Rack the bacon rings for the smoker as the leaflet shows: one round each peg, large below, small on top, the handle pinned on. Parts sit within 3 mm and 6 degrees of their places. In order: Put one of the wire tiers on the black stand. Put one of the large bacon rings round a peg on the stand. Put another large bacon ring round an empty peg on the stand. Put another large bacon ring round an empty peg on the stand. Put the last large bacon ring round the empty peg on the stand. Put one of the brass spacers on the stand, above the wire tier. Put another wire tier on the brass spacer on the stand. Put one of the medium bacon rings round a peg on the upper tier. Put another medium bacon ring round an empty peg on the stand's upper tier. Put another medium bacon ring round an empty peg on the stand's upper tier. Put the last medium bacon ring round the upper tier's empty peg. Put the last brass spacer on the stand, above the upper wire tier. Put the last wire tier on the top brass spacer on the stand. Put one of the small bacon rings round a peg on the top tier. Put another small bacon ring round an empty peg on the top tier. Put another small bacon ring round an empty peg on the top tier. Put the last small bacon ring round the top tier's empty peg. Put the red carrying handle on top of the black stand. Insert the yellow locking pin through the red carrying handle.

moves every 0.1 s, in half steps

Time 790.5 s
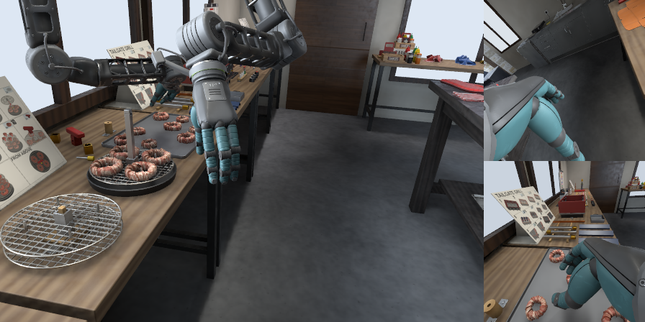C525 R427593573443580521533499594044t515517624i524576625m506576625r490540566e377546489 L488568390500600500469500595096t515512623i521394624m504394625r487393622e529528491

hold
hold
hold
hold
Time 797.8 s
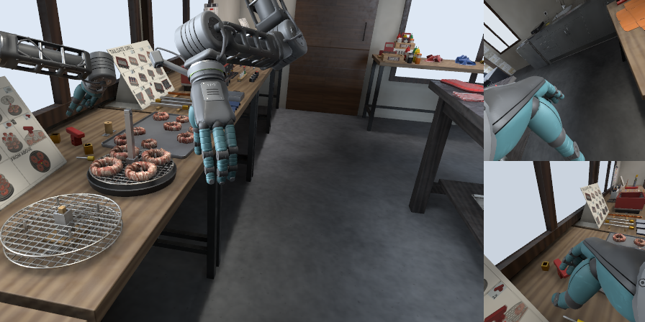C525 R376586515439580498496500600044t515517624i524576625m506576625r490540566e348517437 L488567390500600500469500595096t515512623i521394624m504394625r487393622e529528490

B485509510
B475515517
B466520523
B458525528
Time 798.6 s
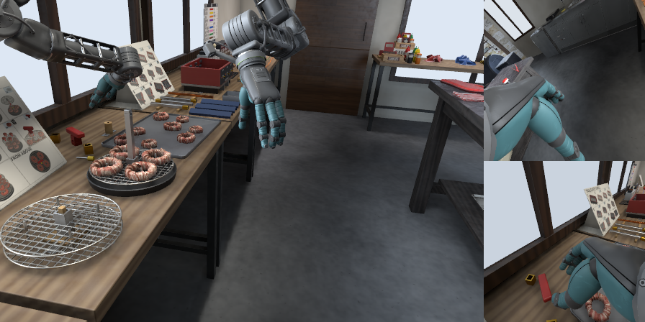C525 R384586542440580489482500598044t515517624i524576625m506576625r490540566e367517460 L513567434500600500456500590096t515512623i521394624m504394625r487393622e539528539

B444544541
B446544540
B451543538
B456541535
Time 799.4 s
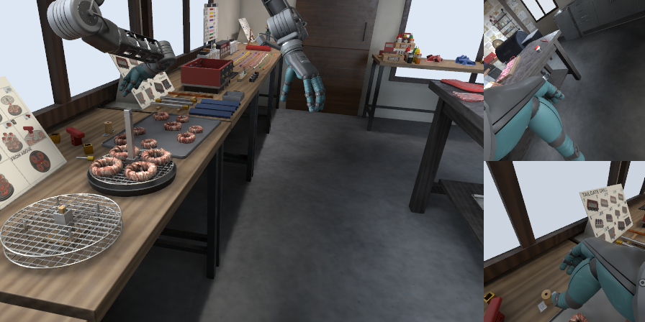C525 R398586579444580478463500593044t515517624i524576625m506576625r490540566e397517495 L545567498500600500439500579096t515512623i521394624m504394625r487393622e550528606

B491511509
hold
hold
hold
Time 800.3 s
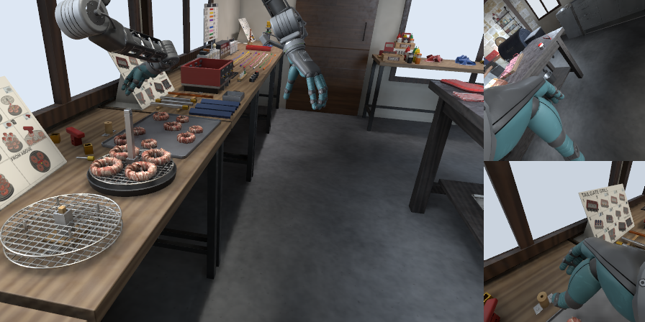C525 R399586581444580477462500592044t515517624i524576625m506576625r490540566e399517498 L547567502500600500438500578096t515512623i521394624m504394625r487393622e551528611

R506500501500502500500
R511498502500504500500
R517498504501508502500e492504505
R522496505499510503500e487506509
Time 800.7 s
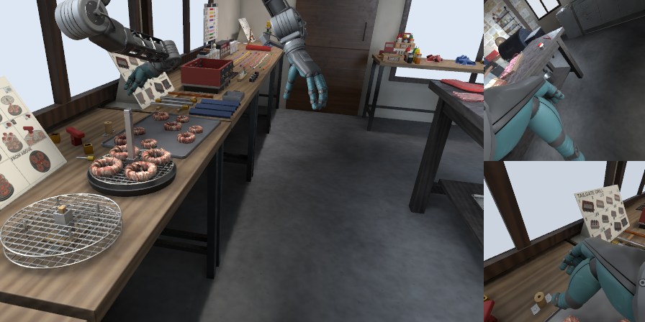C525 R401585582442579480465499594044t515517624i524576625m506576625r490540566e399518498 L547567502500600500438500578096t515512623i521394624m504394625r487393622e551528611

R528496506499514503500e487508509
R534494504499516503500e487506509
R540494503500518504500e484508508
R542492502502522506500e482508512
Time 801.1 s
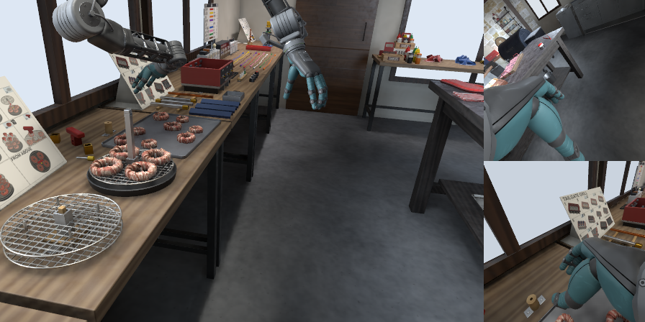C525 R408584583438577486477499597044t515517624i524576625m506576625r490540566e396519500 L547567502500600500438500578096t515512623i521394624m504394625r487393622e551528611

R547490498502524506500e479508511
R549488495500526507500e475506514
R553486490500528507500e475508516
R555484486503530508500e474506515
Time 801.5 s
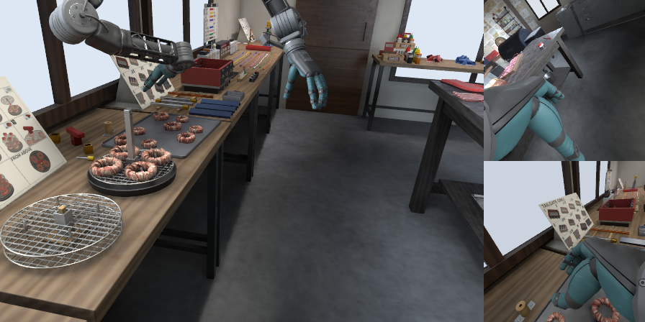C525 R419581582433574499496497600044t515517624i524576625m506576625r490540566e391521503 L547567502500600500438500578096t515512623i521394624m504394625r487393622e551528611

R554482480504532509500e471506514
R553482471502534511500e468504516
R551480465502534511500e466504517
R548478457505536511500e466500517
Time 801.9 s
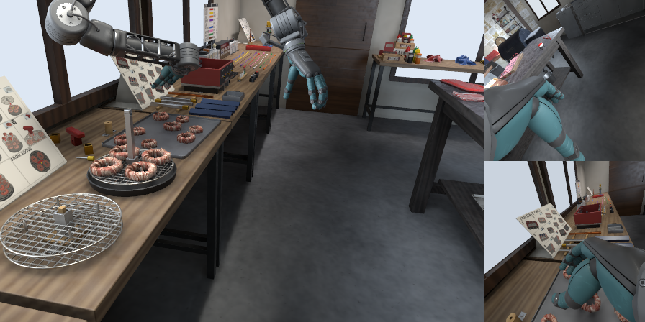C525 R429577576430569518521495598044t515517624i524576625m506576625r490540566e385522506 L547567502500600500438500578096t515512623i521394624m504394625r487393622e551528611

R546476449505536511500e466500517
R540474441505538511500e463498517
R534474435506538513500e463496517
R529472427508538512500e463494517
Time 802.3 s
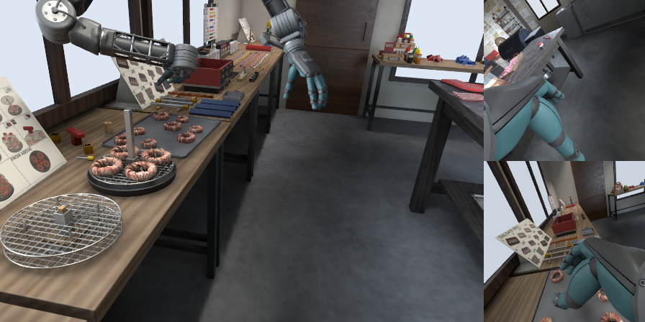C525 R437571564432562540547494588044t515517624i524576625m506576625r490540566e378521509 L547567502500600500438500578096t515512623i521394624m504394625r487393622e551528611

R523470421507538510500e463490517
R514468419507536510500e462490518
R507466415508536509500e462488515
R500464412507536507500e464486514
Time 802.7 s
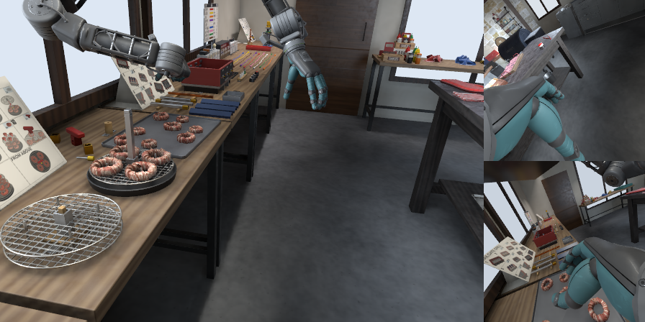C525 R441564548442555560569493572044t515517624i524576625m506576625r490540566e370519513 L547568502500600500438500578096t515512623i521394624m504394625r487393622e551528611

R492460410507534507500e464482514
R487458413506532506500e465482513
R482456414506530506500e467482512
R476454415505530504500e469480511
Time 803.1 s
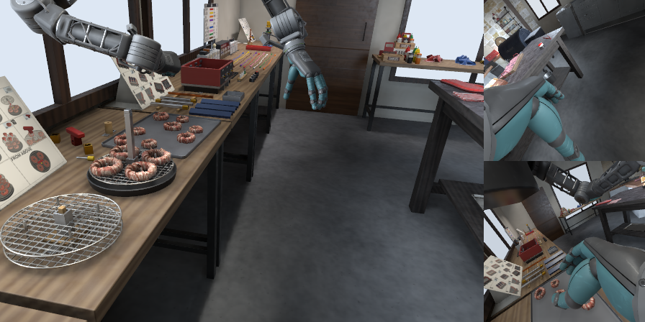C525 R438554530456551574584494554044t515517624i524576625m506576625r490540566e362515515 L547567502500600500438500578096t515512623i521394624m504394625r487393622e551528611

R474452419504528502500e470478510
R470452424504526502500e472478509
R469450430503522501500e477480508
R468450435502520499500e477480508
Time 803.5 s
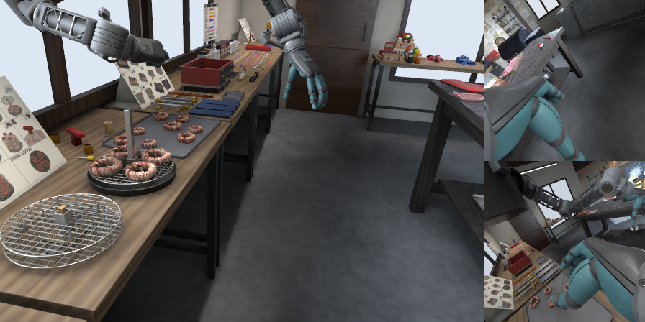C525 R433544515470549582592493538044t515517624i524576625m506576625r490540566e356510517 L547567502500600500438500578096t515512623i521394624m504394625r487393622e551528611

R469452441502518499500e480480506
R468454447502516499500e482482505
R470456453502516499500e482482505
R471458459499514498500e483482504
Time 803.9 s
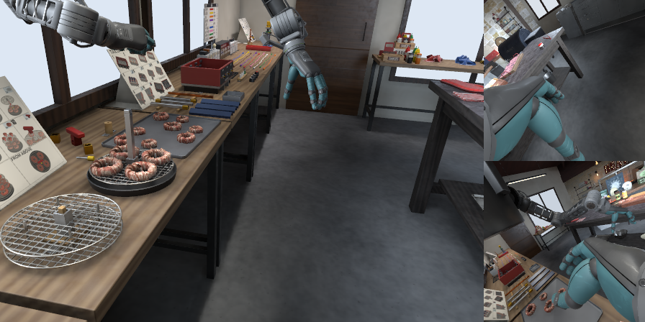C525 R427534505481549585596492526044t515517624i524576625m506576625r490540566e352506519 L547567502500600500438500578096t515512623i521394624m504394625r487393622e551528611

R475460466499510498500
R479464471501508497500
R482472476501508497500
R485476481
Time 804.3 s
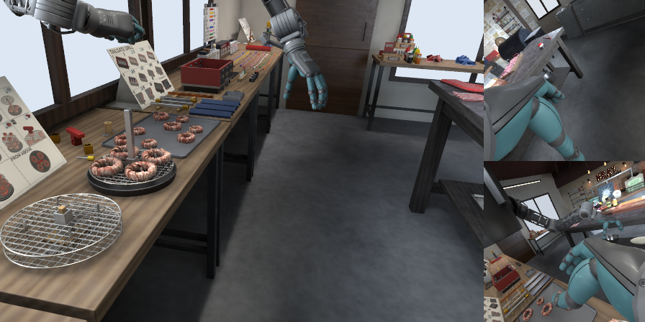C525 R423527499488550586598490520044t515517624i524576625m506576625r490540566e349503519 L547567502500600500438500578096t515512623i521394624m504394625r487393622e551528611

R489482486500504500500
R492486491
R495494496500502500500
hold
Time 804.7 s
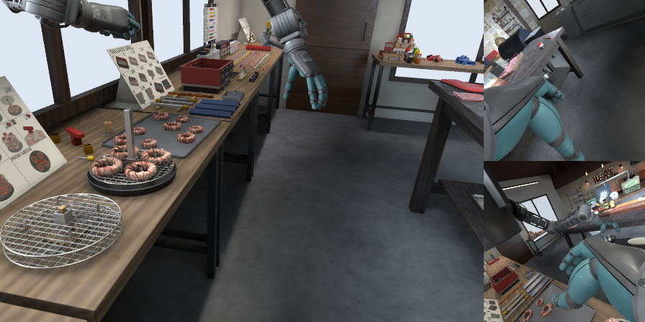C525 R421525497489550586598490518044t515517624i524576625m506576625r490540566e348502519 L547567502500600500438500578096t515512623i521394624m504394625r487393622e551528611

hold
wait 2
R492522505497498499500e491486501
R482546512494496499500e485478503
R470570517491494501500e486488511
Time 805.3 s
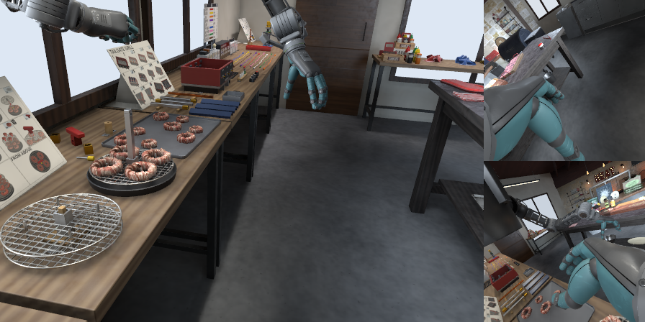C525 R420529498488552585598490520044t515517624i524576625m506576625r490540566e347500520 L547567502500600500438500578096t515512623i521394624m504394625r487393622e551528611

R465584520488492500500e489498517
R462594522488490500500e488488510
R459598524487490501500e489490509
R459596522486490500500e494502513
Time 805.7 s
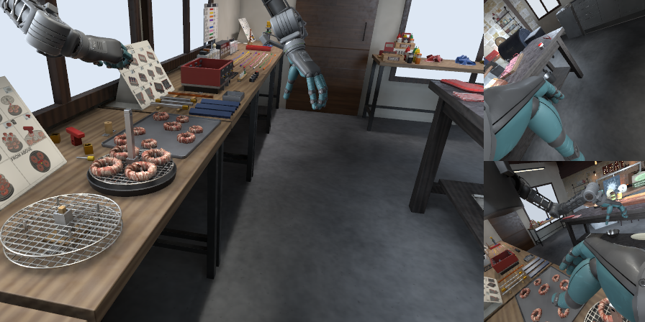C525 R412548502483558579596492527044t515517624i524576625m506576625r490540566e345499522 L547567502500600500438500578096t515512623i521394624m504394625r487393622e551528611

R460596523487490499500e499516517
R460596523487490499500e500520519
R460598523486490500500e500520519
R461596525486490500500
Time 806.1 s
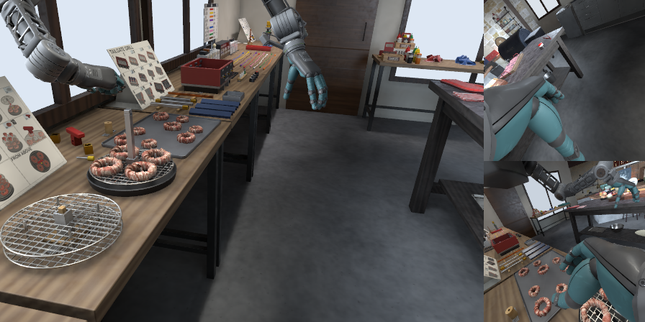C525 R403569507478565573594494534044t515517624i524576625m506576625r490540566e345503526 L547567502500600500438500578096t515512623i521394624m504394625r487393622e551528611

R460596523484490498500
R460596523486490497500
R460596523486490497500
R462596522487490499500
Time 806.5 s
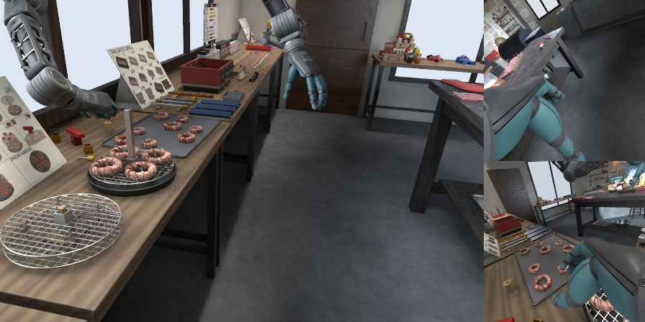C525 R394589511474572565591496541044t515517624i524576625m506576625r490540566e347508530 L547567502500600500438500578096t515512623i521394624m504394625r487393622e551528611

R462596522487488499500
R462594522486488497500
R465590523486490497500
R469572518489492498500
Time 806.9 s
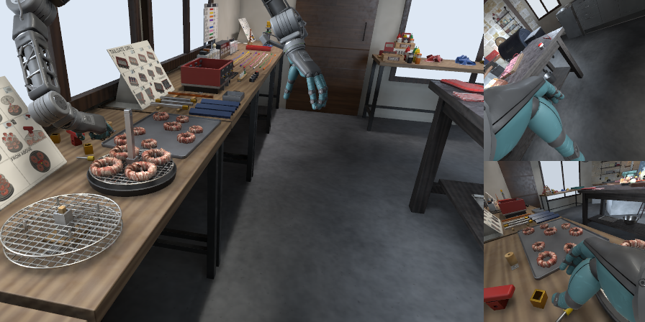C525 R387606515471577557588498547044t515517624i524576625m506576625r490540566e350515533 L547567502500600500438500578096t515512623i521394624m504394625r487393622e551528611

R480550513492494498500
R489524505
R497508502
hold
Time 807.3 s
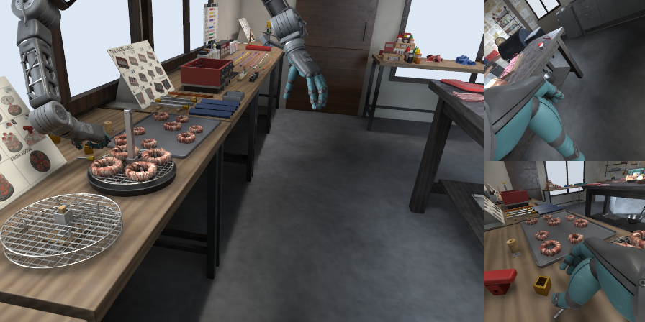C525 R383615517470580553587499550044t515517624i524576625m506576625r490540566e352517534 L547567502500600500438500578096t515512623i521394624m504394625r487393622e551528611

hold
hold
Re506512517
Re517530537
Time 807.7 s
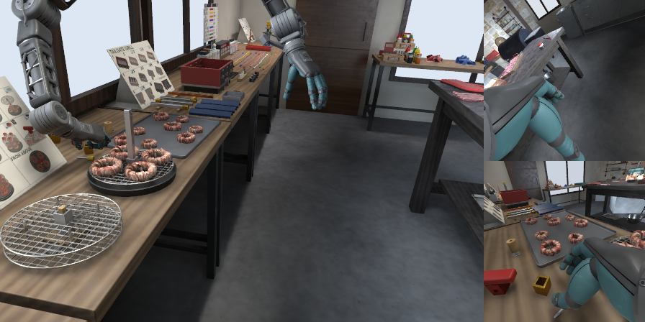C525 R383615517470580552586500550044t515517624i524576625m506576625r490540566e352518535 L547567502500600500438500578096t515512623i521394624m504394625r487393622e551528611

R501500502e524542549
R500500500e529544548
Re534542545
Re541540540
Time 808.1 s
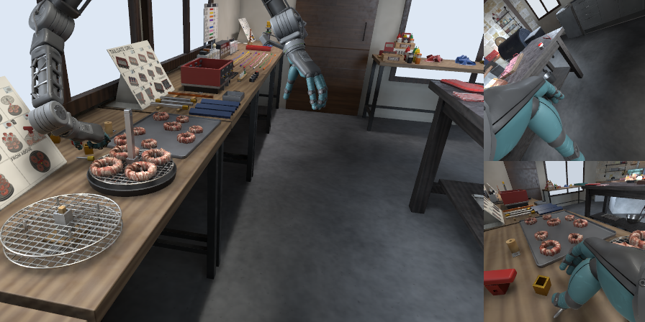C525 R383615517470580553587499550044t515517624i524576625m506576625r490540566e358527545 L547567502500600500438500578096t515512623i521394624m504394625r487393622e551528611

Re546540537
Re549540535
Re550536529
Re538524518
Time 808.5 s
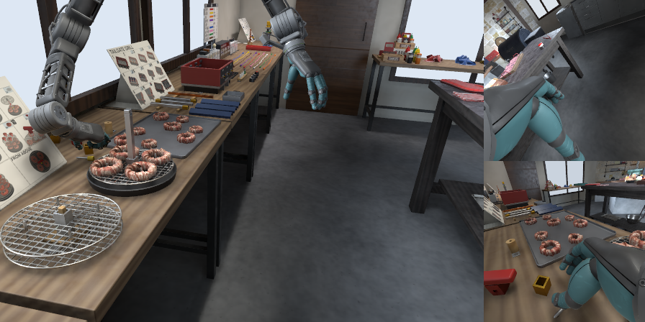C525 R383615517471580553587499550044t515517624i524576625m506576625r490540566e368535552 L547567502500600500438500578096t515512623i521394624m504394625r487393622e551528611

hold
R499500498
hold
hold
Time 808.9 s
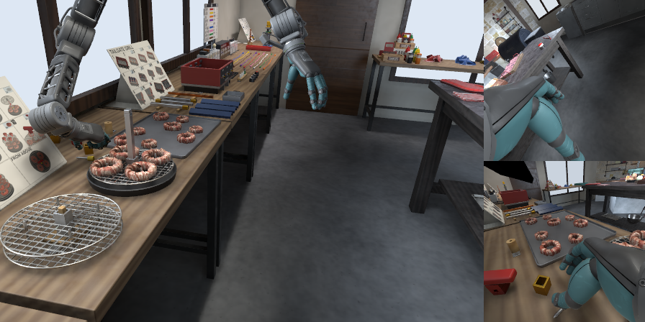C525 R383615517470579553587499550044t515517624i524576625m506576625r490540566e370536553 L547567502500600500438500578096t515512623i521394624m504394625r487393622e551528611

R491508515e485492507
R481514529498500501500e473486513
R473520539e467480515
R476522537e470482510
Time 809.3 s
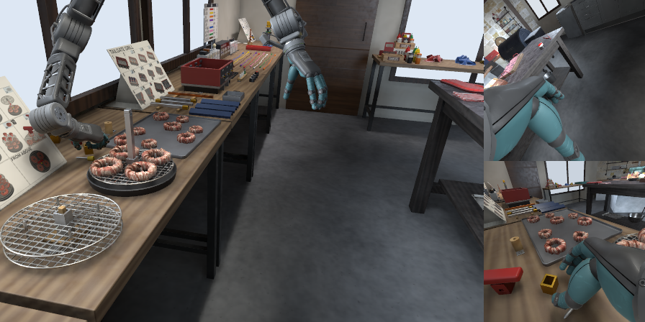C525 R380618522469580552587500550044t515517624i524576625m506576625r490540566e366534555 L547567502500600500438500578096t515512623i521394624m504394625r487393622e551528611

R482522531e481488508
R486520523
R493512512
R498504504
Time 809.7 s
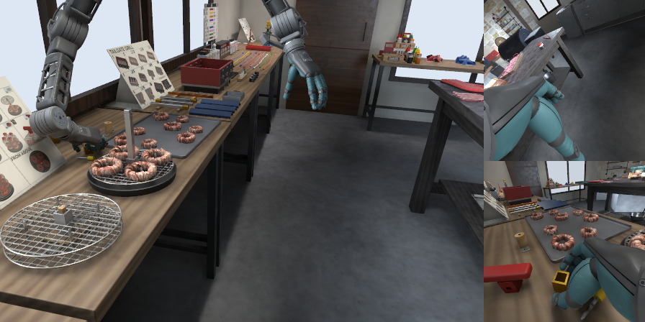C525 R377622527470580552587500550044t515517624i524576625m506576625r490540566e363532556 L547567502500600500438500578096t515512623i521394624m504394625r487393622e551528611

hold
hold
Rt500506500i500494500m500494500
Rt500512500i500488500m500488500
Rt500512500i500488500m500488500
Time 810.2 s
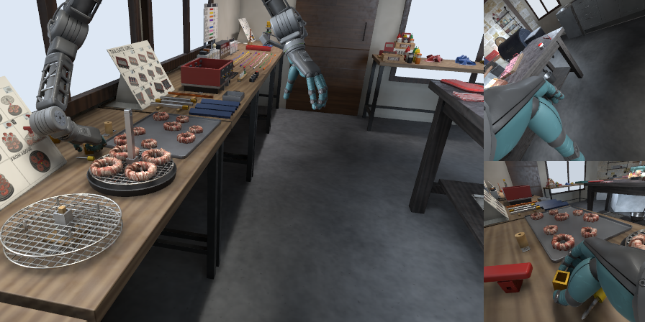C525 R377622527470580552587500550028t515525624i524568626m506568626r490540566e363532556 L547567502500600500438500578096t515512623i521394624m504394625r487393622e551528611

Rt500511500i500492500
Rt500498500m500497500
Rt500504499i499497499m500497499
Rt501511496i499494498m500494497r500500497
Rt501518494i499493497m500493496
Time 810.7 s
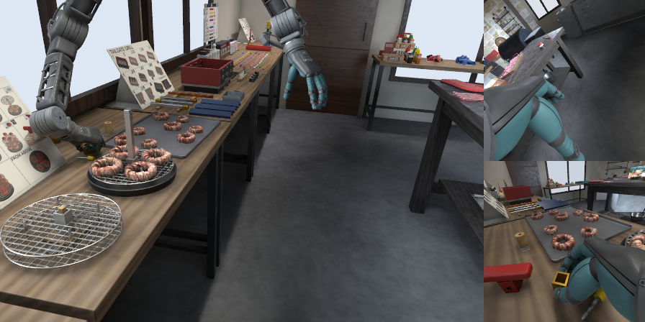C525 R377622527470580552587500550022t515527624i524564625m506564625r490540564e363532556 L547567502500600500438500578096t515512623i521394624m504394625r487393622e551528611

R500496500t501517495r500500497
R500476500t501517495i499491497m500492497r500500497
R502452499i499491498e468478513
R510426489500504500500r500500497e447460503
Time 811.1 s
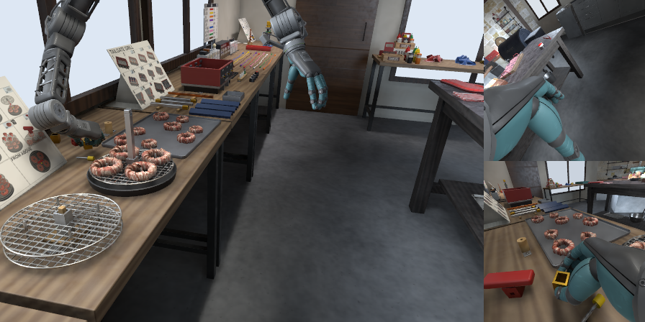C525 R377615527470580552587500550021t515528624i524564625m507564625r490540560e360530558 L547567502500600500438500578096t515512623i521394624m504394625r487393622e551528611

R522412476500510500500e439448487
R539414461500518500500m499491497r500501497e446448468
R553422449502522499500e466464462
R558426443502524499500e489486472
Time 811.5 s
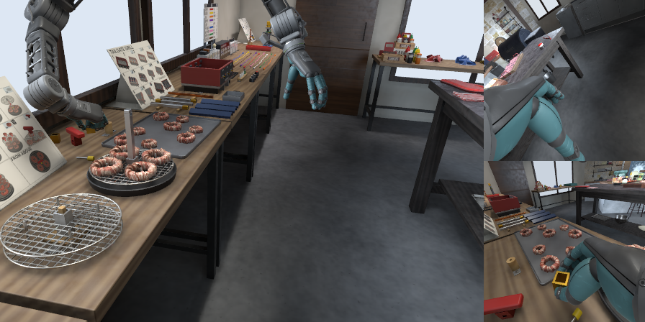C525 R386598518476580555592501539021t515528624i524564625m506564625r490541557e350520553 L547567502500600500438500578096t515512623i521394624m504394625r487393622e551528611

R562428441502526499500t502517496r500501499e494490473
R559430445502526499500e489484469
R558428443500526500500
R558428443500526500500t503517495r499501499
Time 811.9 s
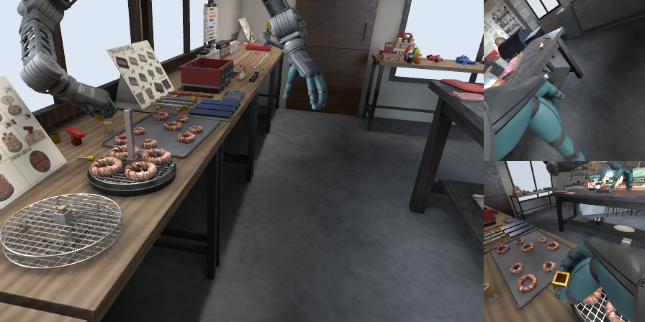C525 R399583507486580558598501522021t515528624i524564625m506564625r490542557e348518548 L547567502500600500438500578096t515512623i521394624m504394625r487393622e551528611

R559430445502524499500
R558430443502524499500
R558430443500526500500
R563438440500528500500
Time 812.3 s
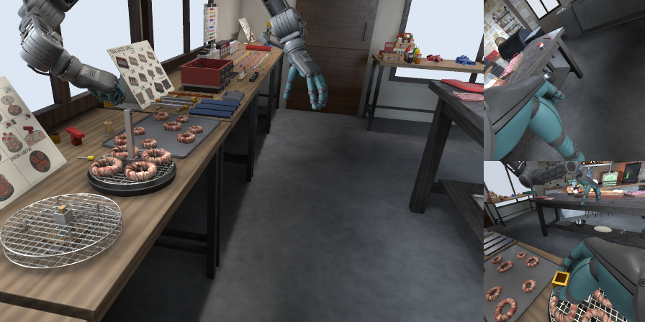C525 R412569495497580560600501504021t516528624i524564625m506564625r489543556e351520543 L547567502500600500438500578096t515512623i521394624m504394625r487393622e551528611

R568450439500528500500
R572468434500528500500
R570486435500528500500
R554504451500522500500
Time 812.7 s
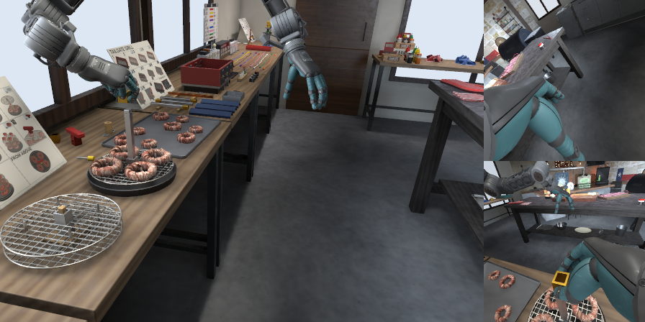C525 R425563484507580560599501487021t516528624i524564625m506564625r489543556e357523535 L547567502500600500438500578096t515512623i521394624m504394625r487393622e551528611

R534514468499516498500
R515512486
hold
R500500500
